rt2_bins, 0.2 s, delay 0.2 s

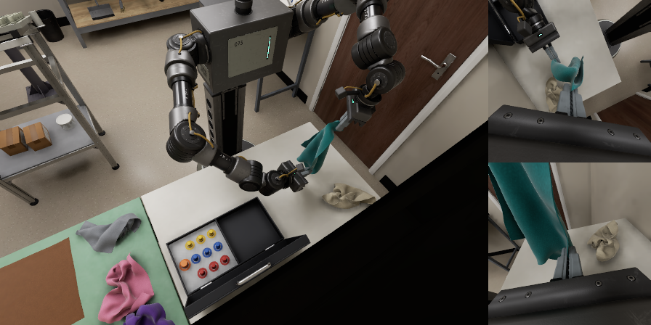R 596 2 1007, -3 93 -38, 100 4 0, 2. L 585 73 1221, -14 -16 -98, -76 64 0, 2. Base. Camera 896 -499 1835, -46 30 -84, 49 87 5

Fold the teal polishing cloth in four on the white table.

0 127 123 131 122 128 125 255 128 128 127 129 128 135 255 128 128 128
